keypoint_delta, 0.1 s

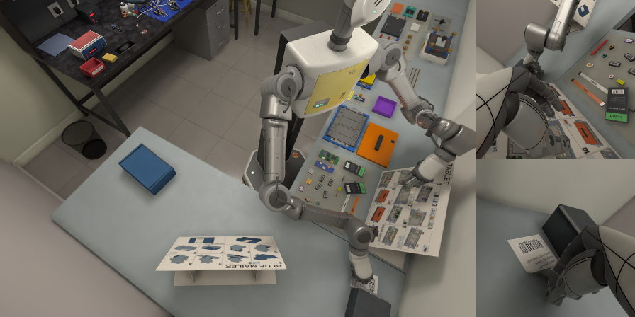R 485 1075 53, 2 99 -13, 19 -13 -97, 0, tips 19 46 123, 19 59 124, 7 49 68, -11 46 60. L 702 889 396, 0 100 2, 69 -1 72, 38, tips 14 -24 134, 26 -77 136, 7 -77 135, -11 -43 72. Base. Camera 1092, 0 87 49, 100 0 0

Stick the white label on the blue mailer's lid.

R501494499501500498502500499t503522487i504481487m500499501r500499501 L500500500503500504496500497t500500500i500500500m500500500r500500500 B500500500
